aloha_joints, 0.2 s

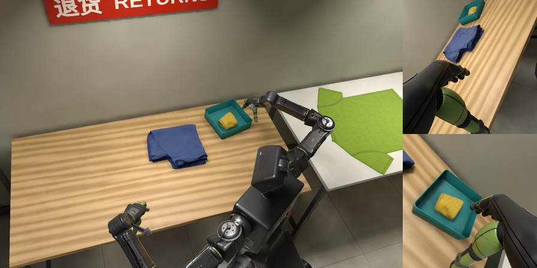R joints 55 96 -47 109 75 -67 37, 419 -502 225, -2 0 -100, 94 -33 -2, 96, tips 15 -12 123, 21 104 125, 4 106 126, -13 107 122, -27 101 104. L joints 70 87 -54 100 126 -82 -54, 384 373 262, 3 -8 -100, -34 93 -8, 96, tips 15 12 123, 21 -105 124, 4 -106 125, -13 -107 122, -27 -101 104. Torso joints 408. Base. Camera -169 803 1673, 37 -53 -77, -77 -64 8
[1.227, 1.511, -0.942, 1.738, 2.198, -1.428, -0.949, 1.00, 0.015, 0.012, 0.123, 0.021, -0.105, 0.124, 0.004, -0.106, 0.125, -0.013, -0.107, 0.122, -0.027, -0.101, 0.104, 0.956, 1.674, -0.820, 1.901, 1.305, -1.169, 0.642, 1.00, 0.015, -0.012, 0.123, 0.021, 0.104, 0.125, 0.004, 0.106, 0.126, -0.013, 0.107, 0.122, -0.027, 0.101, 0.104, 0.408, 0.000, 0.000, 0.000]

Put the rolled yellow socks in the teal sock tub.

[1.228, 1.510, -0.941, 1.738, 2.197, -1.429, -0.947, 1.00, 0.015, 0.012, 0.123, 0.021, -0.105, 0.125, 0.004, -0.107, 0.125, -0.013, -0.107, 0.121, -0.028, -0.104, 0.102, 0.998, 1.717, -0.848, 1.944, 1.339, -1.186, 0.645, 1.00, 0.015, -0.013, 0.123, 0.021, 0.106, 0.125, 0.004, 0.105, 0.125, -0.013, 0.106, 0.122, -0.028, 0.104, 0.103, 0.408, 0.000, 0.000, 0.000]
